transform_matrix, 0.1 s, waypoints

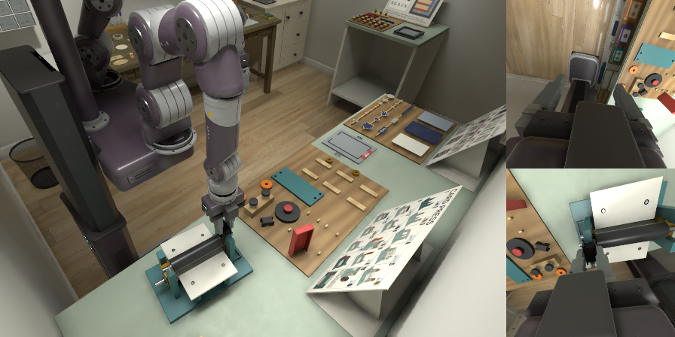R 63 -390 1007, 0 1 -100, -99 17 0, 23. L 411 -42 1148, 0 0 -100, 0 -100 0, 94. Base. Camera -246 -766 1679, 53 49 -69, 71 -70 5
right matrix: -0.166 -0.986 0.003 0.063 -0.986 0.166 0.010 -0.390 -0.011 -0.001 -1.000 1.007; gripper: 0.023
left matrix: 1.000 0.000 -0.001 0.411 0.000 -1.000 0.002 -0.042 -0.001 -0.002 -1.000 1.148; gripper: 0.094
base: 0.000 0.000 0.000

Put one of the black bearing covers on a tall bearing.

right matrix: -0.165 -0.986 -0.004 0.063 -0.986 0.165 -0.001 -0.391 0.002 0.003 -1.000 0.997; gripper: 0.000
left matrix: 1.000 0.000 -0.001 0.412 0.000 -1.000 0.001 -0.042 -0.001 -0.001 -1.000 1.149
